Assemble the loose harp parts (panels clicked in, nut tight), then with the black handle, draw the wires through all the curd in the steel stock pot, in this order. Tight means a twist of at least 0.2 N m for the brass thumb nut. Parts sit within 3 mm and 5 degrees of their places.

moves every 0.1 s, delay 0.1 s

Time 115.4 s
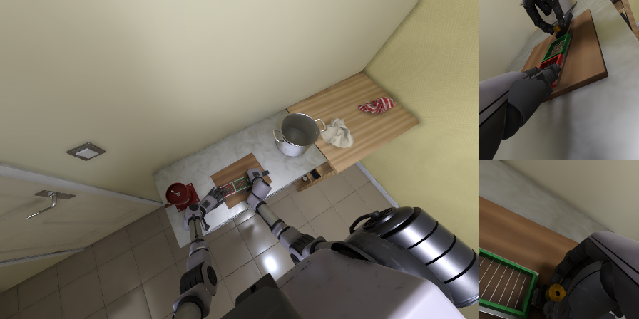C568 R515737317500600500464500593022t516529624i522565625m505566625r488542556l472539551e555649231 L461751281508599513442515420029t555396574i530357597m505346602r480356597l456380588e467647211 E468569

R500500499500469500500t500496500i500505500m500505500r500500501l500500501
R500499500500466499500t499494500r500499505l500499504
R500499500500461500500m500502500r500499505l500498505
R501500500499456500500t500498501i500499500m500499500r500499506l500499505
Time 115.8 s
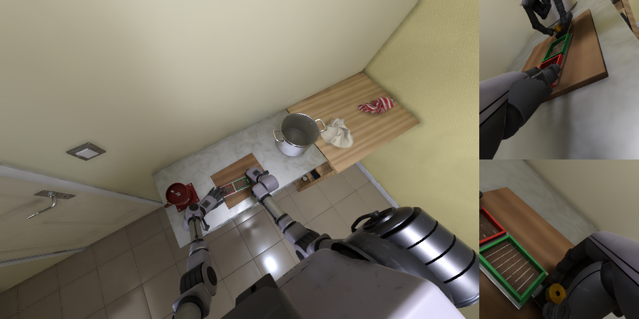C568 R516737317500600501424500565031t515524624i523570625m505570625r489541561l473538555e562650237 L461751281508599513442515420029t555396574i530357597m505346602r480356597l456380588e467647211 E468569

R502500499499453500500i500499500m500499500r500499505l500500504
R502500500499448500500l500500503
R502500499499447501500t500501500
R501499500499446501500r500500501l500500501 Lm500524519
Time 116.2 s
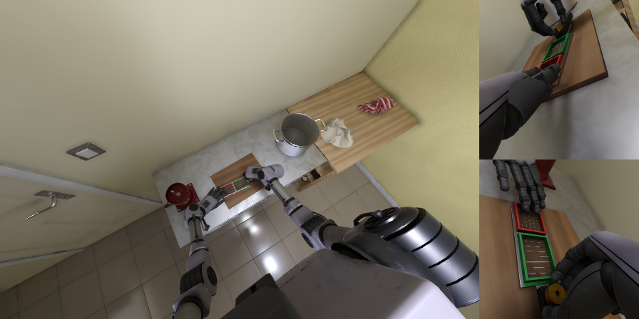C568 R516737317500600501400500498030t515524625i522569625m505569625r489540565l473538559e566650254 L461751281508599513442515420029t555396574i530357597m505347602r480356597l456380588e467647211 E468569

R500500500499445500500
R500500500499446499500
R501500499499446499500
R501500499499447499500t500502500i500499500m500499500
